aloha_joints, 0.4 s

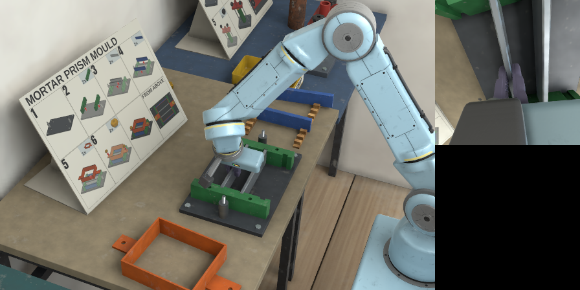R joints 13 32 26 112 -60 59 116, 523 -12 842, 1 -34 -94, -100 -1 0, 7. Torso joints 413. Camera 102 1130 1893, 29 -72 -63, -92 -39 2
[0.225, 0.566, 0.453, 1.962, -1.055, 1.037, 2.031, 0.10, 0.413]

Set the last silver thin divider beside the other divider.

[0.223, 0.568, 0.452, 1.958, -1.055, 1.039, 2.028, 0.27, 0.413]
